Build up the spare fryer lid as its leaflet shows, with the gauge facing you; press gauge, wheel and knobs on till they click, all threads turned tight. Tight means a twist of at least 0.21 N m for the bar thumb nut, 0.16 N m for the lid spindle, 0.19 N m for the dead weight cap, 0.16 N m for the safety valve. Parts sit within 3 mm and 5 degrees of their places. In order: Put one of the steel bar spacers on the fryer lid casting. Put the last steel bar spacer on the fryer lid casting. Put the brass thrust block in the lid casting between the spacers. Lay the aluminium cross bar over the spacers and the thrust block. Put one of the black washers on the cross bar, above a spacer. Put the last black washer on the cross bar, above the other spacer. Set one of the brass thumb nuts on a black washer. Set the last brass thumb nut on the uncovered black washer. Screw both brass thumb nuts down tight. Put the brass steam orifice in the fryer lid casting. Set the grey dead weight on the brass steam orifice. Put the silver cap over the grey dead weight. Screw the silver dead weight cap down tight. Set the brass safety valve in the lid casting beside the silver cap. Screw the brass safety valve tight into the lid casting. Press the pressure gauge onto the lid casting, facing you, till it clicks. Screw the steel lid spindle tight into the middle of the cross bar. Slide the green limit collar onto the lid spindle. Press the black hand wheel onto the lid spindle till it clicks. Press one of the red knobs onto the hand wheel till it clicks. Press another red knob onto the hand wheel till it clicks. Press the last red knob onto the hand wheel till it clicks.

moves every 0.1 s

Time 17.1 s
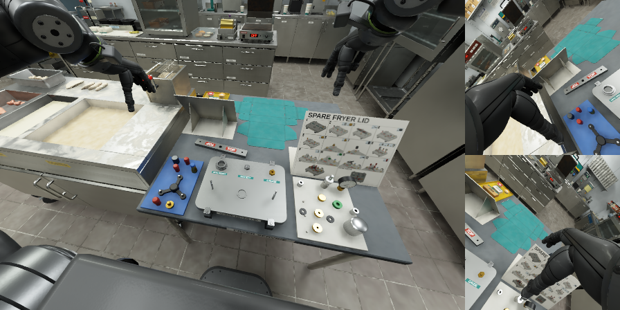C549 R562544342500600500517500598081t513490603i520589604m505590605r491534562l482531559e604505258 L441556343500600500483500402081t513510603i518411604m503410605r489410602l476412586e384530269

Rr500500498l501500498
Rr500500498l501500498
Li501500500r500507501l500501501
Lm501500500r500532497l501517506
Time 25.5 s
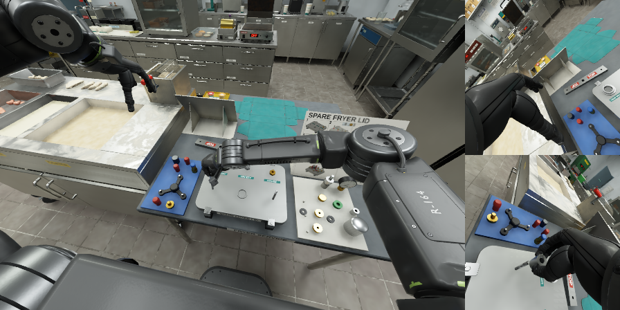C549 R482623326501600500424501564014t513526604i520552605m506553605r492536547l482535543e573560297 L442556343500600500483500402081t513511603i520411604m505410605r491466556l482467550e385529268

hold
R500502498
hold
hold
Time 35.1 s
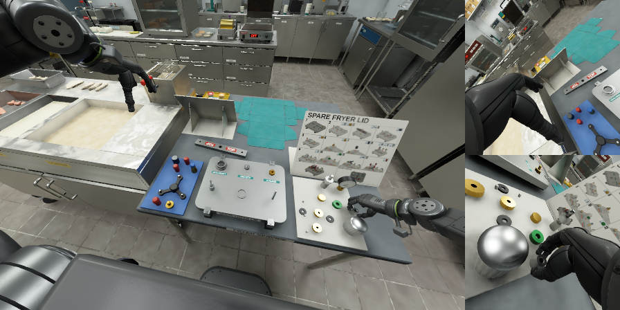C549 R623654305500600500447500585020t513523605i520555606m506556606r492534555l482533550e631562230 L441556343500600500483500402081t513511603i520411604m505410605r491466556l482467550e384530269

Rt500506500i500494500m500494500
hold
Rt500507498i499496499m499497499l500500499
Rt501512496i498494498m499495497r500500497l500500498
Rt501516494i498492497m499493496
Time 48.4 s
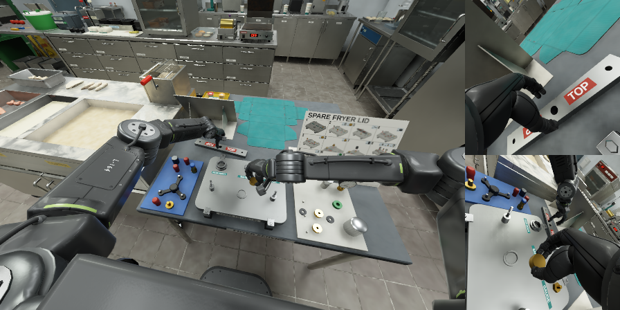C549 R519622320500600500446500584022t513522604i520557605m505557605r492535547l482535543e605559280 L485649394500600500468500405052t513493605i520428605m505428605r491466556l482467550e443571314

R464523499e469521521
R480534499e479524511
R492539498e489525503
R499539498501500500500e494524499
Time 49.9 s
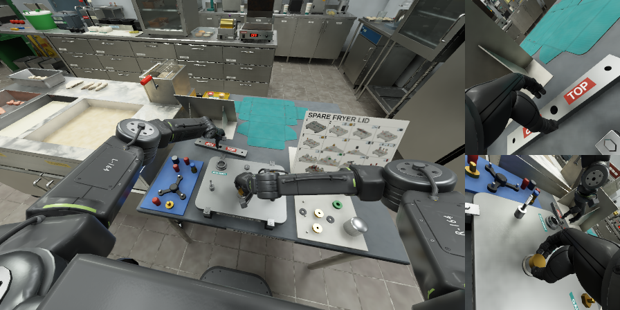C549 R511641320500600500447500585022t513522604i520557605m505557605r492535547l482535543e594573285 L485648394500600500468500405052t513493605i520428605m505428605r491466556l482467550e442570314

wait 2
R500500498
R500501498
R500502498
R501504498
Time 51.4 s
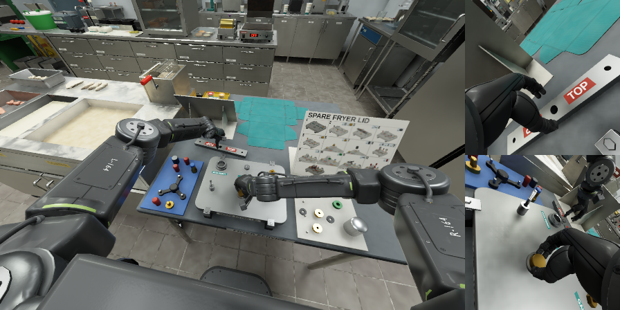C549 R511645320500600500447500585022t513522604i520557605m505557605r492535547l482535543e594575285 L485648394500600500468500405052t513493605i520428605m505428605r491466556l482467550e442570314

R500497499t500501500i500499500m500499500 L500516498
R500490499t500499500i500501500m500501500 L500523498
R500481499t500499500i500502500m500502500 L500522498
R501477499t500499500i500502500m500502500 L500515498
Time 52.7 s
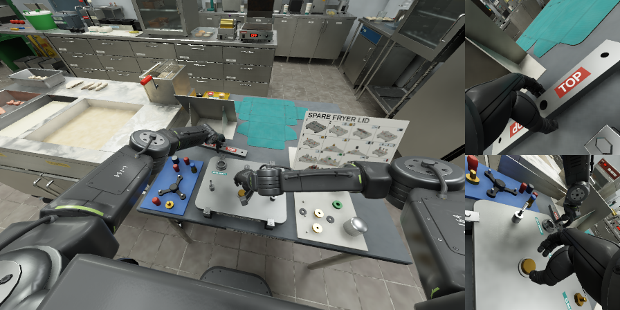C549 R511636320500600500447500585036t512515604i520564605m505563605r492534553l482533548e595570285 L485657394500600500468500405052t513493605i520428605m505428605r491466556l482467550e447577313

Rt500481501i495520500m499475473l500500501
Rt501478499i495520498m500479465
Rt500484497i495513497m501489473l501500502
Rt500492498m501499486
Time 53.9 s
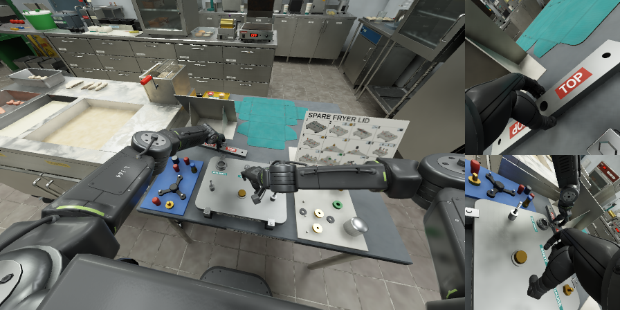C549 R521629318500600500444500583034t513508594i513572596m505537563r492534555l483532550e604563280 L485657394500600500468500405039t513487605i520436606m505436606r491466556l482467550e448578313

R559500484500490500500t500504496i501492495 Lt503467488i498514496m499513494l501500498
R560502484499491500500t500503499i500497499 Lt504462486i498519496m499518494r500500497l501500498
R561502485499491500500i500499499 Ll501499498
R561502485499491500500t500506499i500495498m500500499l500500499 Lt505462484i499522494m500521493r500500498
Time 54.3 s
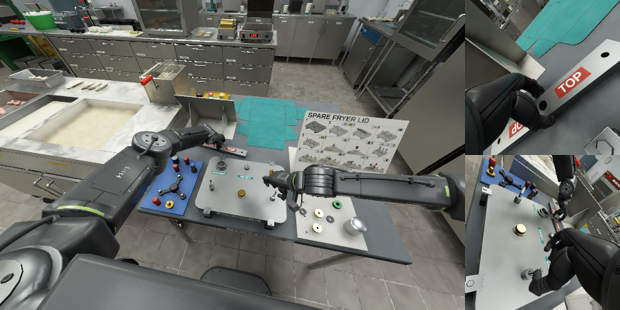C549 R541630313500600500435499576025t513513591i513565592m505537563r492534555l483532550e619558264 L485658394500600500468500405036t512484604i519436605m505435605r491466553l482467548e448578313

R560502485500491500500t500501500i500499500m500500499l500501500 Lt505461484r500500498l500500498
R559502485500491500500t501503499i501495499e523493450 Lr500500498l500500498
R558504485500491500500t501499500i500501501m500500501e518501452 L500497498
R551513487499493500500t500499500m500500501e513509460 L500486497t504461483m498520493r500500498l500499498e495487505
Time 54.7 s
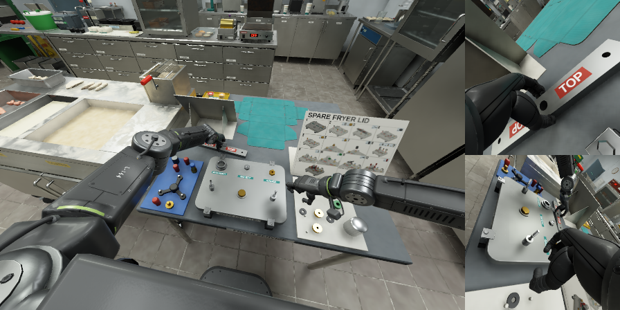C549 R562631308499600501427499568020t514516590i514561591m505537562r492534555l482533550e628554246 L485657394500600500468500405036t513484604i521436605m506436605r492466551l482466545e448578313

R541524489499494499500l500499500e507512475 L500472497
R526533493e501514494 L501459493
R513536495i500501500e498512506 L503453486t505461483r500499498l500499498
R504536497e496512513 L507456473500499500500
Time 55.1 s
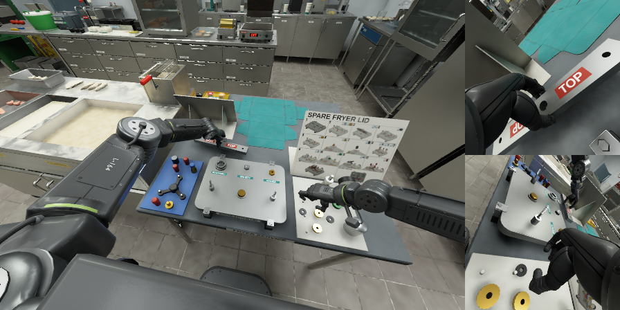C549 R573639306500600500423500564022t513515590i514563592m505537563r492534555l482533550e629558240 L485649393499600500468500405036t512484604i521436605m505436605r492466549l482466544e441567315

R500533497e495510516 L512461461500498500500
R499523498e496508512 L516470450500497499500
R499511498501500500500 L519475445499497499500r500499500
L519479442499497500500
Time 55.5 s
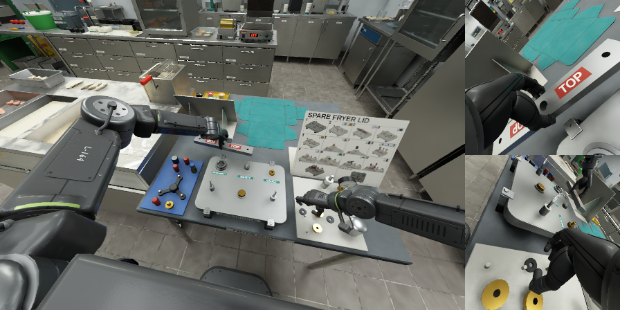C549 R573650305500600499423500564023t513515590i514564592m505537563r492534555l482532550e628562244 L490638380500600501471501404036t513484604i521436605m505436605r492466547l481465543e432555314

L520480441499497500500
L520480442500497500500
L521481442500497500500
L520481442499497500500
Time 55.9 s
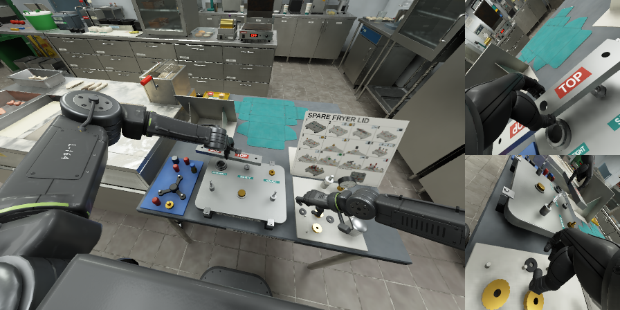C549 R573650305500600500423500564023t513515590i514564592m505537563r492534555l482532550e628562244 L498631358500600501475501403036t513484604i521436605m505436605r492465547l481465542e428552313

L520481442499497500500e508492502
L520481442499497500500e512492503
L520481442500497500500e516492504
L520482441500497499500e525489504
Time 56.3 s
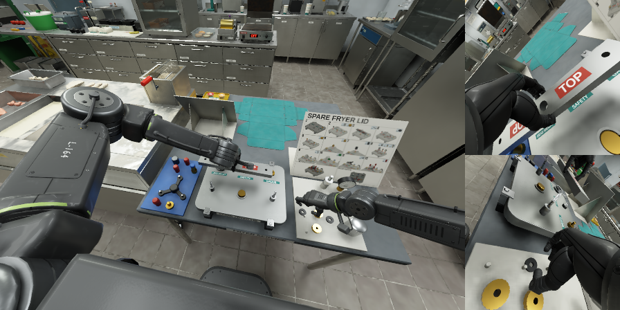C549 R573651306500600500423500564023t513515590i514564592m505537563r492534555l482532550e628562244 L505626338500600500479500402036t513484604i521436605m505436605r492465547l481465542e431550314

L520484443499497499500e535478504
L516495453499497500500e539479504
L511508466e537487503
L505511481e524496502
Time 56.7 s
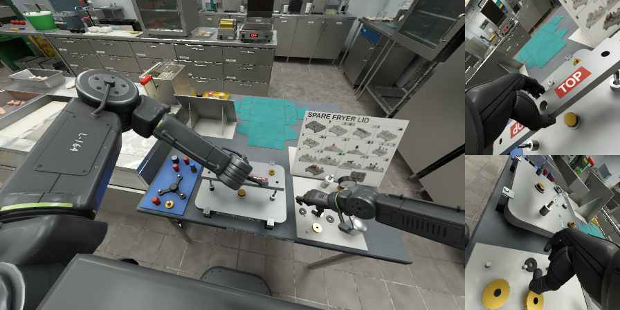C549 R573649306500600500423500564023t513515590i514564592m505537563r492534555l482532550e628562244 L511623323500600500482500402036t513484604i521436605m505436605r492465547l481465542e442543316

Le511498501
hold
L499498499
hold
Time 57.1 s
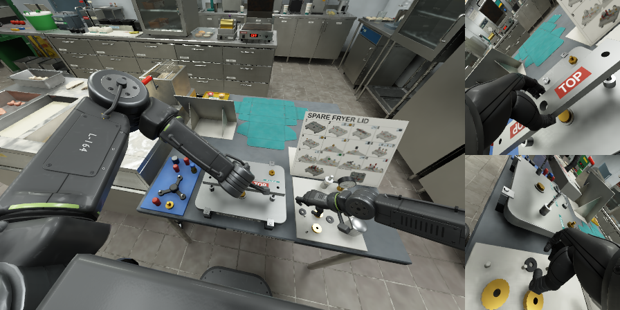C549 R573650306500600500423500564023t513515590i514564592m505537563r492534555l482532550e628562244 L512626320500600500483500402036t513484604i521436605m505436605r492465547l481465542e445544316

hold
hold
L498498499
R498498499 L498498500
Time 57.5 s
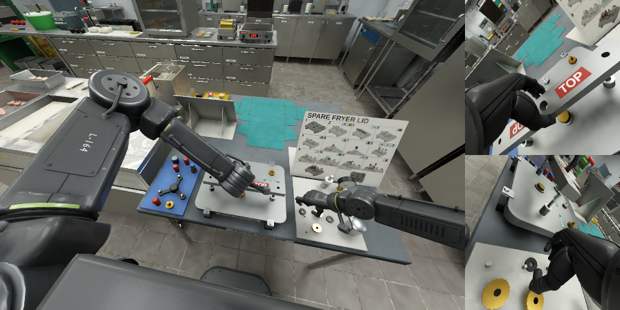C549 R573650306500600500423500564023t513515590i514564592m505537563r492534555l482532550e628562244 L512627320500600500482500402036t513484604i521436605m505436605r492465547l481465542e445544316

hold
hold
hold
hold
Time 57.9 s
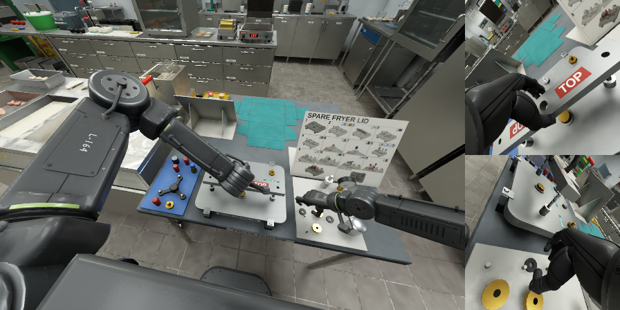C549 R573650306500600500423500564023t513515590i514564592m505537563r492534555l482532550e628562244 L512627320500600500482500402036t513484604i521436605m505436605r492465547l481465542e445544316

L497498499499500501500
L497499499498500502500
L497499499
hold
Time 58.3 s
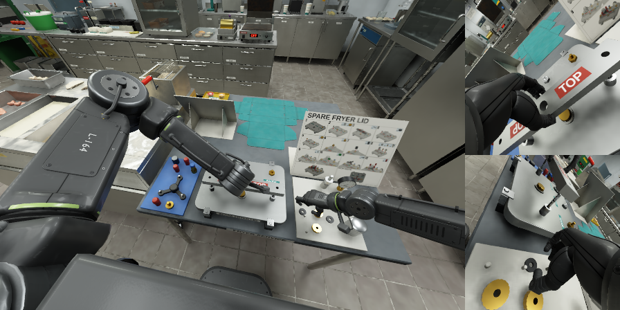C549 R573650306500600500423500564023t513515590i514564592m505537563r492534555l482532550e628562244 L511627320498600498482498402036t513484604i521436605m505436605r492465547l481465542e445544316

L498500499
L499501499
L499503499
L499503499
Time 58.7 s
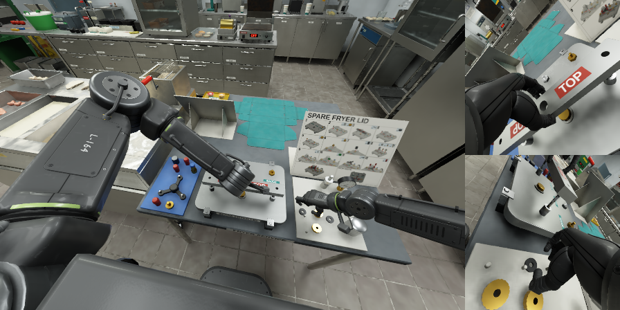C549 R573650306500600500423500564023t513515590i514564592m505537563r492534555l482532550e628562244 L511628320498600498483497402036t513484604i521436605m505436605r492465547l481465542e445545316

L499504499
L499503499
hold
L499499499
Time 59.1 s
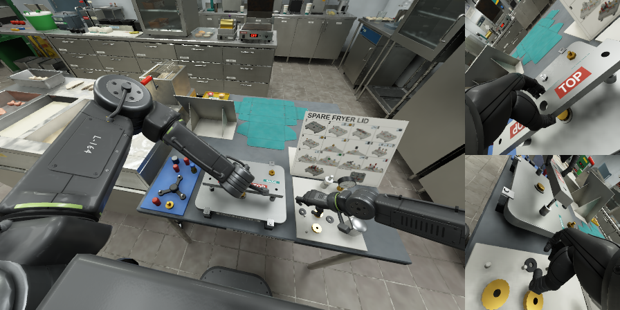C549 R573650306500600500423500564023t513515590i514564592m505537563r492534555l482532550e628562244 L511630320498600498483497402036t513484604i521436605m505436605r492465547l481465542e445546316

hold
hold
L499506499e504504500
L499514499e504509501
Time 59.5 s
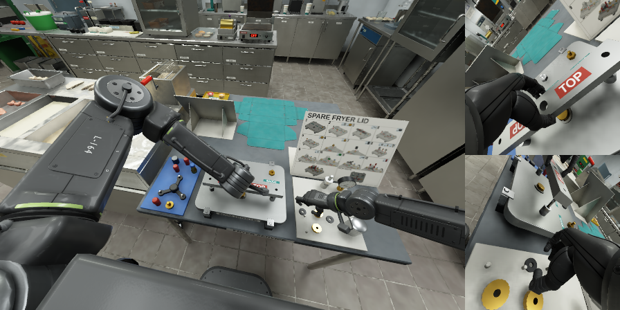C549 R573650306500600500423500564023t513515590i514564592m505537563r492534555l482532550e628562244 L511631320498600498482497402036t513484604i521436605m505436605r492465547l481465542e446546316

L498519498e505513501
L498518499e504512501
L498513498
L499507499
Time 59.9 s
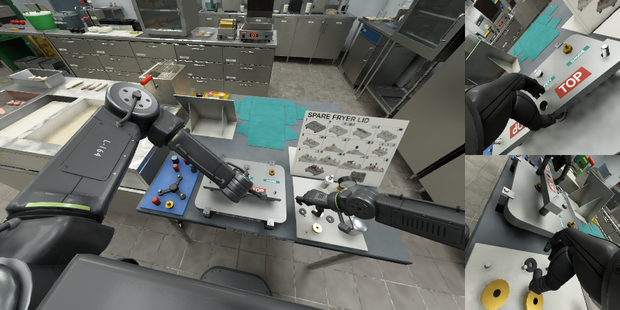C549 R573650306500600500423500564023t513515590i514564592m505537563r492534555l482532550e628562244 L511637320498600498482497402036t513484604i521436605m505436605r492465547l481465542e447550317

L499503499
Li496522494m500520493r500499499
hold
L499498499
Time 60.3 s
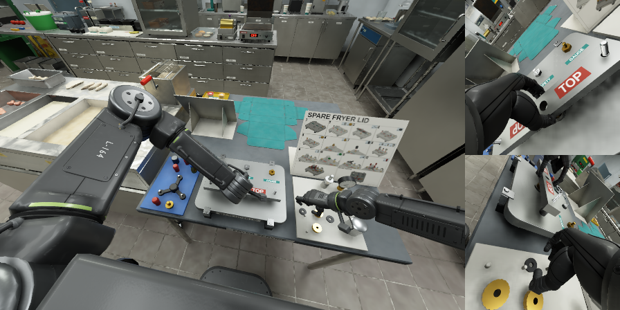C549 R573650306500600500423500564023t513515590i514564592m505537563r492534555l482532550e628562244 L511639320498600498482497402036t513484604i518436605m506436605r492464547l481465542e448551317

hold
R499501499 L499500499t503469489i499516496m500515495
R499508499 L499499499t501489498i500506499m500505499
R498517499 Lt500501500i500499500m500499500
R498523500e495515509 Lt500501500i500499500m500499500
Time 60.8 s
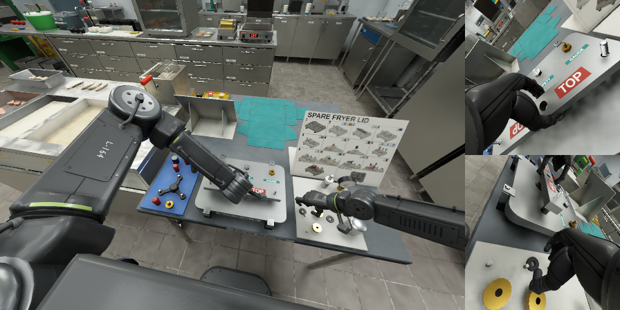C549 R573652306500600500423500564023t513515590i514564592m505537563r492534555l482532550e628563245 L511639320498600498482498402038t513486605i519435605m506435605r492464547l481465542e448551317

R498524500 L499497499t500501500i500498500m500498500
R499516499 L499490499t500501500i500498500m500498500
L499482499t500505499i500494500m500495500r500501501l500500501
R499501499 L499477499t500509499i500492500m500493500l501502502
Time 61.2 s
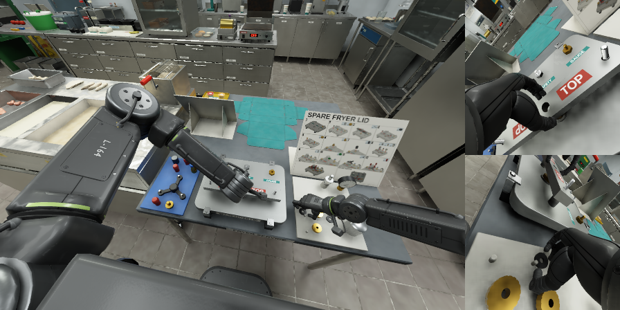C549 R573659306500600500423500564023t513515590i514564592m505537563r492534555l482532550e626567247 L511636320498600498482498402044t513488604i519432605m506432605r492464547l481465543e447550317

L498477499t500506500i501495500m499495500r500502505l500501503
L498484499t500502500i501499500m499499500r500501504l501502505
Li501502500
Lr500500502l500500503
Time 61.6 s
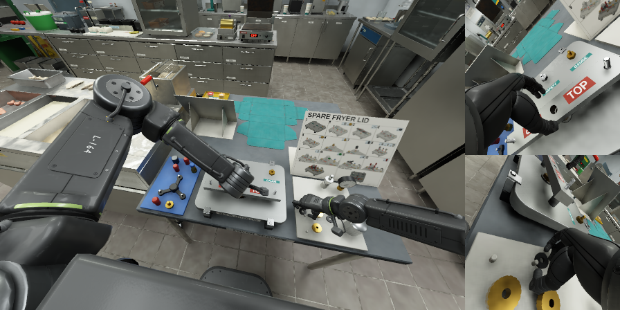C549 R573659306500600500423500564023t513515590i514564592m505537563r492534555l482532550e626567247 L511630320498600498482498402054t512494604i520427605m505428605r492466551l482467547e445546317

Lt500499500m500501500l500500501
Lr500500502l500500502
Rt500502500i500497500
R499500500t500504500i500495500 Lr500500502
R499501500t501504500
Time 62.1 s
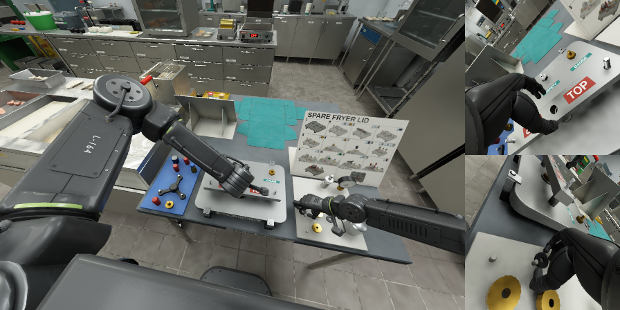C549 R573659306500600500423500564019t513517590i514560592m505537563r492534555l482532550e626567247 L511630320498600498482497402052t512493604i520428605m505429605r492466554l482467550e445546317

Rt501504500i501495500
Ri501495500 Lr500500501
Rt500502500i500495500
Rt500502500i500497500
Rt500499500
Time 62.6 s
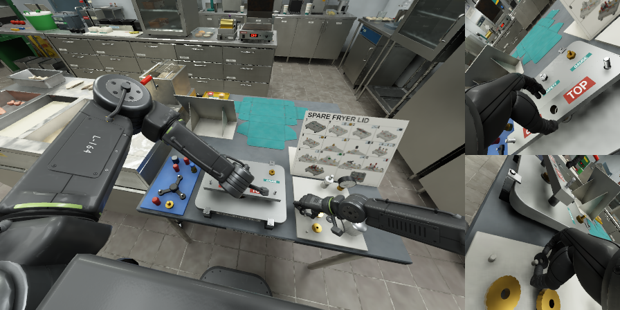C549 R573659306500600500423500564013t514521590i514556592m505537563r492534555l482532550e626567248 L511630320498600498482497402052t512493604i520428605m505429605r492466555l482467550e445546317

R499500499t500502499i501496498m500500498r500500499l500501499
Rt500504498i501494497m500500497r500500497l501500498
hold
Rt501505499i501493498m500500497l501500498
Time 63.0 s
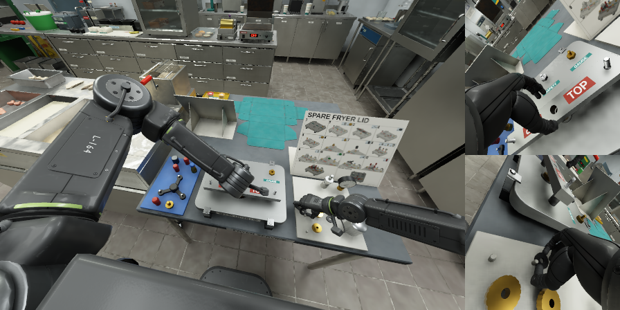C549 R573659306500600500423500564012t514521590i514556591m505537560r492534553l483533548e626567248 L511630320498600498482497402052t512493604i520428605m505429605r492466555l482467550e445546317

Rr499500498l500500498
Rm500500497r499500498l500500498
Rr500500498l500500498 L498498500i500501500
R499499499 L492488501500502500500e490487498
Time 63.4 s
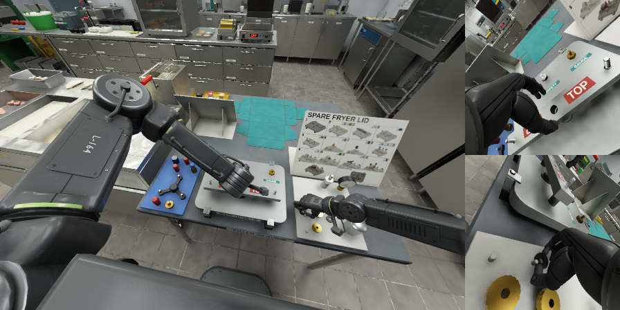C549 R573659306500600500423500564012t514521590i514556592m505537557r492534551l483533546e626567248 L511630320498600498482497402052t512493604i520429605m505429605r492466555l482467550e445546317

R499497499t500505498i501493497m500500498r500500498l500500498 L481478504500504500500e477478494
R498495499 L463475508500508500500e454474488
R498490499 L448479511500511499500e429485481
R498480499m500500498r500501498l500501499 L437483513500514499500e410502470
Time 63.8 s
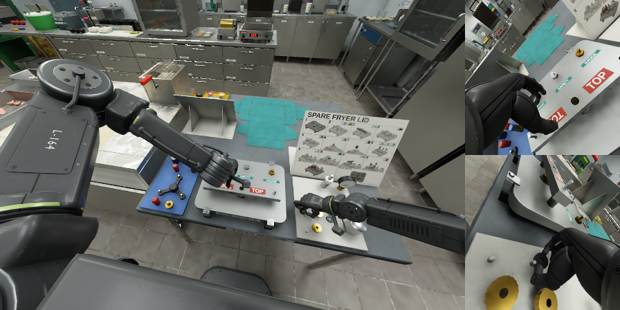C549 R573658306500600500423500564012t514522591i514556592m505537555r492534549l482533544e626566247 L500622323498600498474497403051t512493604i520429605m505429605r492466555l482467550e431538313

R498468499 L434485513500514499500e402517458
R498460499 L433486513500514499500e406522446
R499457499m500501499r500501499l500501499 L434485514501514500500e418526438
R498455500 L434485514501515500500e429521432
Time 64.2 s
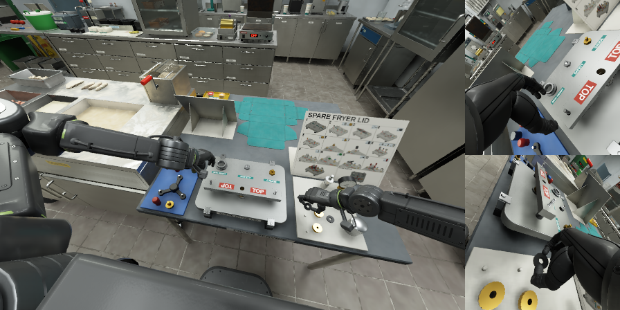C549 R573646306500600500423500564012t514522591i514556592m505537553r492535547l482534543e629562242 L478617328499600498458498409051t512493604i520429605m505429605r492466555l482467550e399545296

R494456501 L434486514501515500500e445520433
R481459503499500501500 L434485515501514500500
R468465506497500502500 L434485515501514500500
R453477510496500503500 L434485515501515500500
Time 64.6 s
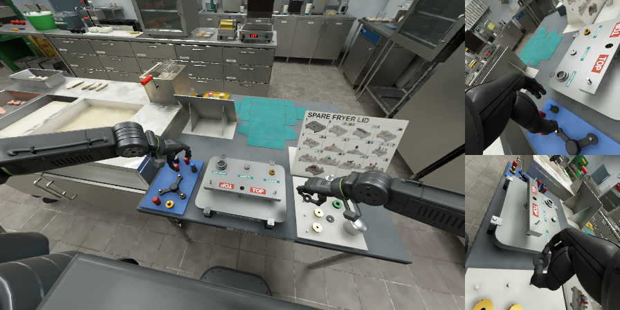C549 R566630308499600499424500564012t514522591i514556592m505538553r492535547l482535543e630557241 L453612334499600499441499419051t512493604i520429605m505429605r492466555l482467550e382551273

R444487513496500504500 L436487514501515500500
R438495514496500504500e479502553 L446494512501513500500
R436497513496500504500e474502555 L458501508500510500500
R436498513496500504500 L476504504
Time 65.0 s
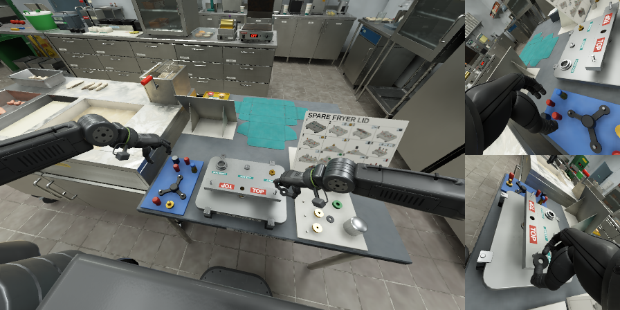C549 R545628312495600493424501564012t514522591i514556592m505538553r492535547l482535543e623558258 L435610338500600500430500429051t512493604i520429605m505429605r492466555l482467550e378555261

R436498513496500504500 L489502501
R436497513497500504500
R437497513497500504500
R437497513497500504500e457508542
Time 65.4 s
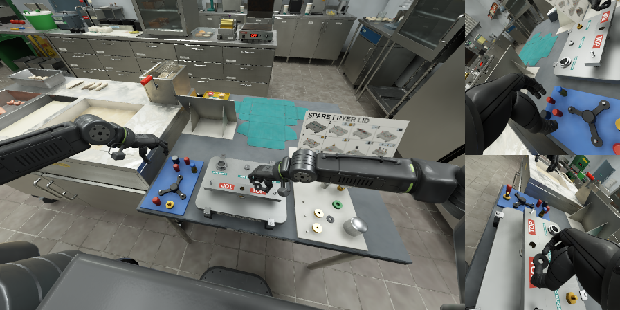C549 R525627316491599489423501564012t514522591i514556592m505538553r492535547l482535543e611561275 L433611338500600500429500429051t512493604i520429605m505429605r492466555l482467550e377555260

R437498513496500504500
R436497513496500505500
R436498513497500505500
R437497513497500504500
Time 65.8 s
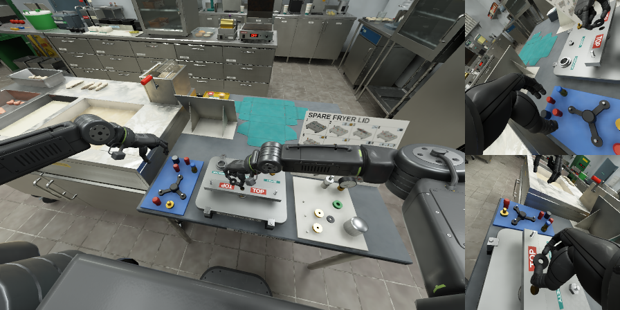C549 R500626322486598483423501564012t514522591i514556592m505538553r492535547l482535543e594564288 L433610338500600500429500429051t512493604i520429605m505429605r492466555l482467550e378555260

R439499513497500504500e446509524
R448505511497501504500e451511518
R461511508e462512511
R478511505
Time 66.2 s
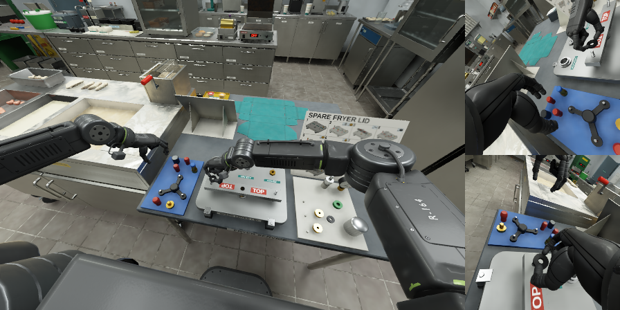C549 R482628325483596479423501564012t514522591i514556592m505538553r492535547l482535543e578567294 L433611338500600500429500429051t512493604i520429605m505429605r492466555l482467550e378555260

hold
R499502500501500501500
hold
hold
